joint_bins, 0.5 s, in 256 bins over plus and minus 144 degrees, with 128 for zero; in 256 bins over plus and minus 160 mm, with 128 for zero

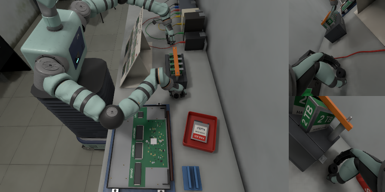R joints 73 47 -67 92 63 -78 89, 614 -132 -7, 0 1 -100, 100 2 0, 37, tips 13 15 104, 20 64 105, 5 65 105. L joints 73 70 -76 70 143 -56 -47, 597 332 -7, 0 0 -100, -51 86 0, 36, tips 13 -15 104, 20 -64 106, 5 -64 105. Torso joints 192. Base. Camera 532 -664 743, -10 58 -81, 99 4 -9

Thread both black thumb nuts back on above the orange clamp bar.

128 128 128 128 128 128 128 68 128 133 128 128 122 128 128 123 128 128 128 128 128 128 128 128 59 128 125 128 128 134 128 128 132 128 128 128 128 128
